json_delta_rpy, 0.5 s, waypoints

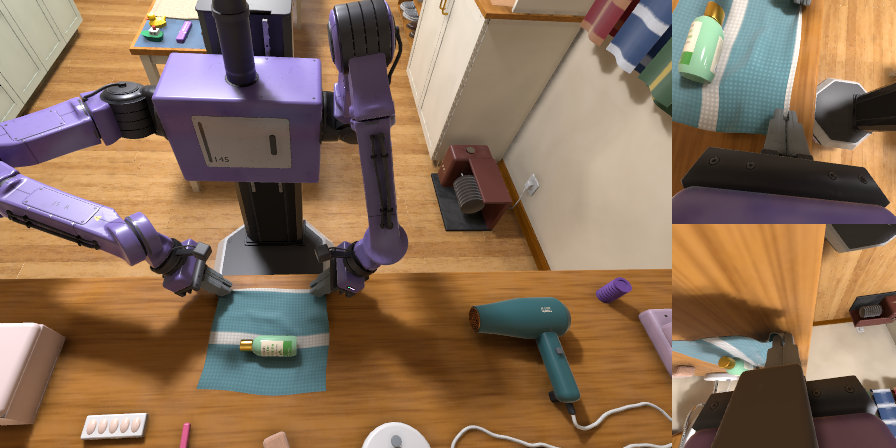R 401 -38 19, 6 57 -82, -100 0 -7, 4. L 403 162 19, 5 -57 -82, -100 1 -7, 6. Base. Camera 737 146 740, -57 7 -82, 3 100 6

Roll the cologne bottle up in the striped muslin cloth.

{"right": {"position": {"x": 1.8, "y": 0.7, "z": -1.3}, "rotation": {"roll": 0.1, "pitch": 0.5, "yaw": 0.0}, "grip": 0.02}, "left": {"position": {"x": 2.5, "y": -0.5, "z": -2.1}, "grip": 0.01}, "base": {"forward": 0.1, "left": 0.0, "turn_left": 0.0}}
